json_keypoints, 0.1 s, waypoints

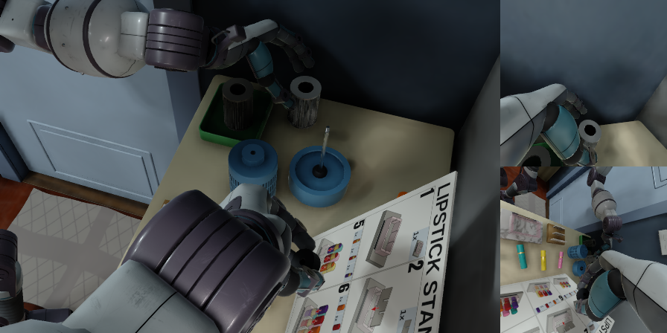R 651 -262 256, 61 -5 -79, -20 96 -22, 20, tips 21 38 153, 34 78 154, 9 79 154. L 732 159 96, 61 -27 -74, -42 -91 -1, 78, tips 21 -8 153, 34 -107 155, 9 -106 155. Base. Camera 565 -497 785, 8 57 -82, 99 -13 0
{"right": {"points": [577.9, -255.8, 351.0, 655.5, -280.9, 260.7, 647.5, -242.6, 252.1], "thumb": [21.4, 37.9, 153.1], "index": [33.8, 77.7, 154.4], "middle": [9.1, 78.8, 154.4]}, "left": {"points": [658.3, 191.8, 185.3, 711.7, 114.7, 95.8, 752.4, 203.4, 97.0], "thumb": [21.4, -8.4, 153.4], "index": [33.8, -106.7, 154.8], "middle": [9.2, -106.1, 154.7]}, "base": [0.0, 0.0, 0.000]}

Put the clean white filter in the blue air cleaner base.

{"right": {"points": [577.6, -255.1, 351.5, 653.8, -272.9, 259.6, 648.7, -248.9, 254.2], "thumb": [22.5, 52.1, 149.0], "index": [32.3, 68.6, 152.1], "middle": [8.9, 72.6, 152.2]}, "left": {"points": [671.6, 184.7, 168.9, 726.8, 111.0, 79.8, 764.4, 192.9, 80.9], "thumb": [21.4, -12.8, 153.4], "index": [33.8, -105.1, 154.8], "middle": [9.2, -103.6, 154.2]}, "base": [0.0, 0.3, 0.000]}
